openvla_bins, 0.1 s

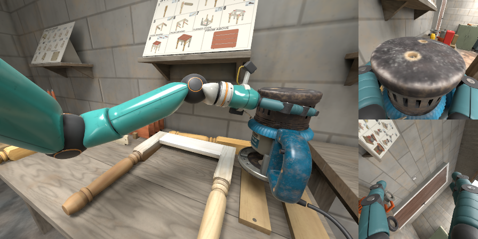R 617 -39 -245, 78 -54 32, 1 -50 -87, 126, tips 0 -75 146, 12 74 147, -12 74 147. L 266 -33 325, 98 18 0, -5 30 -95, 101, tips 0 59 146, 12 -59 146, -12 -60 147. Base. Head 46 19. Camera 1038, 0 -94 -33

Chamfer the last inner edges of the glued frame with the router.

128 128 128 128 128 128 255 128 128 128 128 128 128 128 128 128 132 131 125 127 130 129 174 128 128 128 128 128 128 128 128 128 128 128 128 128 128
